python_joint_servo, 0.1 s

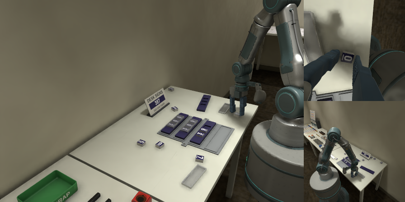R joints 34 22 138 -5 28 -105, 289 -189 28, -14 4 -99, -96 24 15, 40. Torso joints 75. Base. Camera -31 1035 678, 54 -72 -44, -80 -60 -1
arm.servo_j([0.597, 0.383, 2.410, -0.095, 0.490, -1.836])
arm.gripper.move(0.040)
torso.move(0.075)
base.move(0.000, 0.000, 0.000)

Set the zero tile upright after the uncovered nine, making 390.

arm.servo_j([0.597, 0.403, 2.413, -0.102, 0.467, -1.837])
